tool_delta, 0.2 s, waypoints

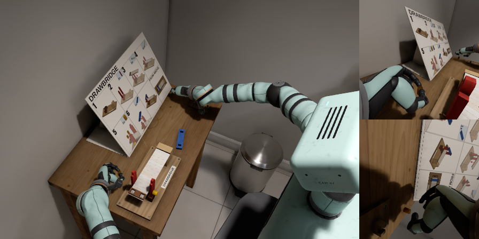R 94 1005 980, 9 66 75, -99 -2 14, 17, tips 14 18 90, 14 60 92, 5 36 62. L -127 977 538, 60 66 45, 60 0 -80, 3, tips 15 -27 90, 16 -48 92, 5 -38 54. Base. Camera 1842, 6 78 63, 100 -8 0

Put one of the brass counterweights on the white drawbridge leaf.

R500500499499499500499t500500500i501499500m500500500 L510533473501500499497t500496498i500503498m500500500 B500501500
